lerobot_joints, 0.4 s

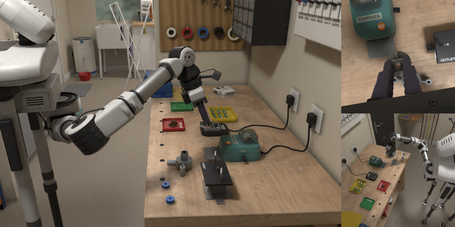R joints 75 104 -61 98 -83 98 34, 729 -196 183, 36 -3 -93, -11 -99 -1, 15. Torso joints 521. Base. Camera 424 -1111 597, 18 91 -38, 98 -20 -1
{"j1.pos": 75.0, "j2.pos": 103.9, "j3.pos": -60.9, "j4.pos": 98.1, "j5.pos": -82.7, "j6.pos": 98.3, "j7.pos": 33.8, "grip.pos": 14, "t1.pos": 520.7, "forward.pos": 0.0, "left.pos": 0.0, "turn_left.pos": 0.0}

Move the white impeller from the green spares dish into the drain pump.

{"j1.pos": 79.2, "j2.pos": 102.3, "j3.pos": -61.1, "j4.pos": 87.8, "j5.pos": -85.5, "j6.pos": 99.2, "j7.pos": 21.7, "grip.pos": 0, "t1.pos": 522.1, "forward.pos": 0.0, "left.pos": 0.0, "turn_left.pos": 0.0}
